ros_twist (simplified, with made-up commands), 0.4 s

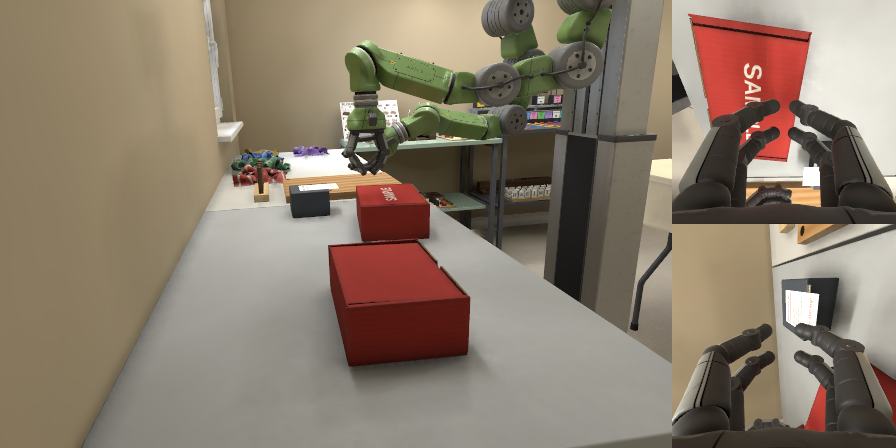R 584 -101 152, 91 4 -42, -42 -2 -91, 24, tips 19 -20 146, 18 20 147, -18 20 147, -18 -20 147. L 567 107 158, 0 1 -100, 100 0 0, 9, tips 18 13 147, 18 -12 146, -18 -12 146, -18 13 147. Base. Camera 753 1234 346, -9 -96 -28, -99 10 -4

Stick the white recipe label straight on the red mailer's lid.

right_twist: {linear: {x: 0.000, y: 0.000, z: 0.000}, angular: {x: 0.00, y: 0.00, z: 0.00}}
right_gripper: {position: 0.024}
right_thumb: {thumb_x: 0.000, thumb_y: 0.000, thumb_z: 0.000}
right_index: {index_x: 0.000, index_y: 0.000, index_z: 0.000}
right_middle: {middle_x: 0.000, middle_y: 0.000, middle_z: 0.000}
right_ring: {ring_x: 0.000, ring_y: 0.000, ring_z: 0.000}
left_twist: {linear: {x: 0.000, y: 0.000, z: 0.000}, angular: {x: 0.00, y: 0.00, z: 0.00}}
left_gripper: {position: 0.010}
left_thumb: {thumb_x: 0.000, thumb_y: 0.000, thumb_z: 0.000}
left_index: {index_x: 0.000, index_y: 0.000, index_z: 0.000}
left_middle: {middle_x: 0.000, middle_y: 0.000, middle_z: 0.000}
left_ring: {ring_x: 0.000, ring_y: 0.000, ring_z: 0.000}
cmd_vel: {linear: {x: -0.013, y: -0.064}, angular: {z: -0.001}}
